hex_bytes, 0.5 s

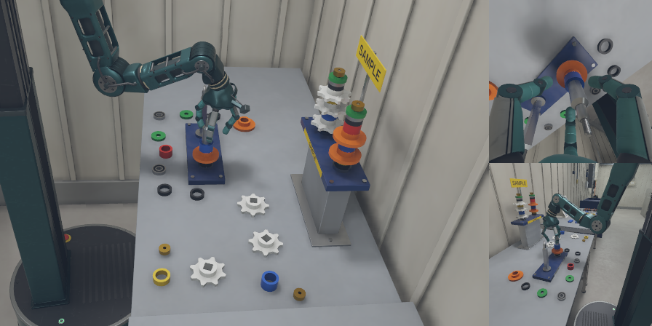R -20 847 1216, -13 99 -5, -92 -13 -37, 66, tips 0 -41 152, 36 21 153, -36 21 153. Base. Camera 995, 5 62 78, 100 -9 0

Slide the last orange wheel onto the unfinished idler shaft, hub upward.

7A97A24F796C7FE7A98B1800800800800800800800800800800800800
